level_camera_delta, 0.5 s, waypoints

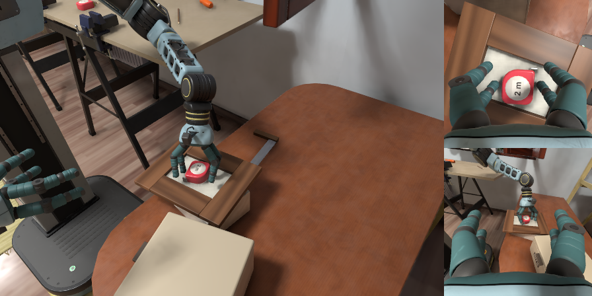R -317 367 363, 53 20 82, 84 -11 -52, 112, tips 19 -66 131, 19 66 131, -19 66 131, -19 -66 131. L -103 583 555, -10 90 -43, -97 0 24, 79, tips 19 48 131, 19 -48 131, -19 -42 132, -19 42 131. Camera 697, -4 67 74, 100 6 0

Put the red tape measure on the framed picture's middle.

R500500500500500500500 L501477501500500500508t500506500i500493500m500488500r500512500
